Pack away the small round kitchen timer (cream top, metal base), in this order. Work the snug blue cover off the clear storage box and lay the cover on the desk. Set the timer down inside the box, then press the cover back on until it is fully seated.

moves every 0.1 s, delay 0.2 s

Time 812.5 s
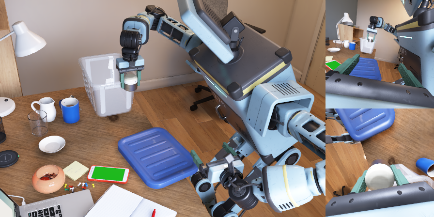C533 R475699604500600500407500463061e502651677 L549695487463500593593500537110e633654426

R469494545e514511517
R469499545e512511514
R469501545e510509511
R469502545e508506508
R469502545
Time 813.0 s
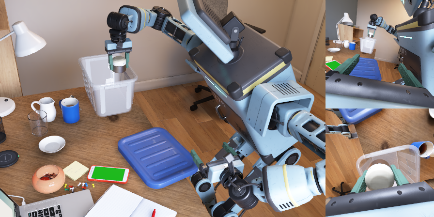C533 R460693627501600499407501463061e509656685 L549695487463500593593500537110e634654426

R470501543
R475501536
R481501527
R490500514
R496500504
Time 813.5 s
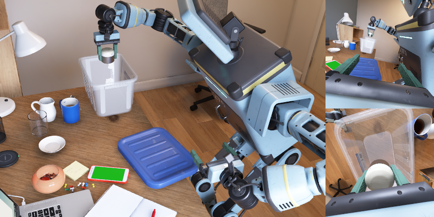C533 R446694649501600499407501463061e510658686 L549695487463500593593500537110e634654426

hold
hold
R500515500
R500531500
R500544500
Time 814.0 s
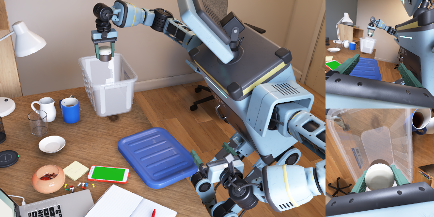C533 R444694651500600500407500463061e510658686 L549695487463500593593500537110e633654426

R500550500
R500554500e504509503
R500555499
R499554499
R500552500
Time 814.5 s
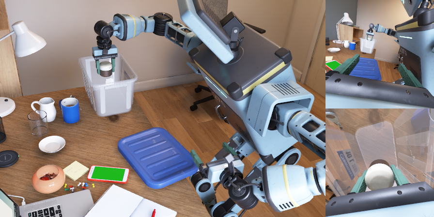C533 R444720651501600500407501463061e511664688 L549695487463500593593500537110e634654426

R500544500
R500536500
R500528500
R500522500
R500512500
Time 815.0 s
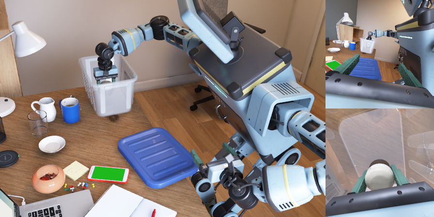C533 R444745651501600500407501463061e509668686 L549695487463500593593500537110e633654426

hold
hold
R500501500500500500527
hold
hold
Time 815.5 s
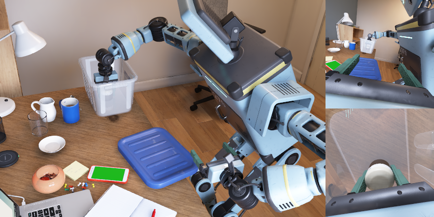C533 R444749651500600500407500463063e508669686 L549695487463500593593500537110e634654426

hold
hold
hold
R500492500
R500478500
R501464500e506491506
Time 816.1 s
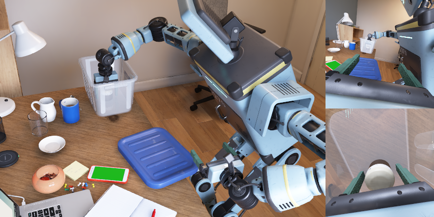C533 R444749651500600500407501463088e508669686 L549695487463500593593500537110e633654426

R501454500e507490506
R500448500e506491503
R500447500e504492502
R500447500e503491501
R500447500e499489498
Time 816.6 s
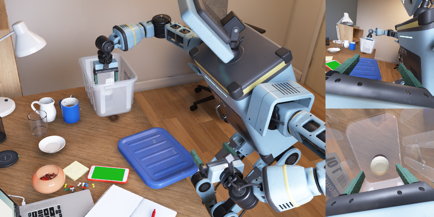C533 R444727651500600500407500463088e512664688 L549695487463500593593500537110e634654426

R501447497500500500460e497486496
R503449492500500500460
R507460480500498500460
R512477465500497499472
R516491454500497499500
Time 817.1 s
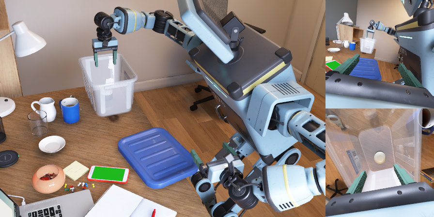C533 R445699648500600500407499463063e510658686 L549695487464500593593500536110e634654426

R517499450500496500500
R517501449500496500500e487488485
R517502449500496500500
R517503449500497500500
R518505450500497500500
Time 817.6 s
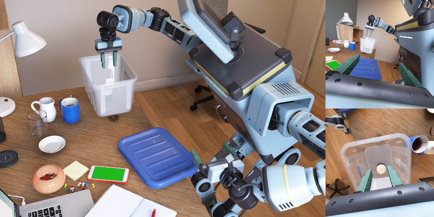C533 R453695623500600500410500456042e503652679 L549695488464500593593500536110e634654426

R517507450499497500500
R517509450499497500500e483490473
R517512451e483488469
R516513451500498500500
R516515452
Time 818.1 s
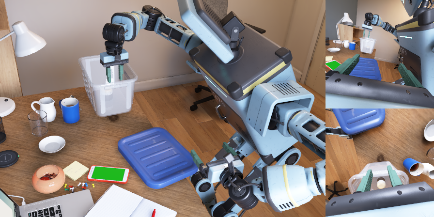C533 R462699596500600500413500451042e494647664 L549695487463500593593500537110e633654426

R516517452
R516518453499499500500
R516518452e487498458
R516518452
R516518452500499500500
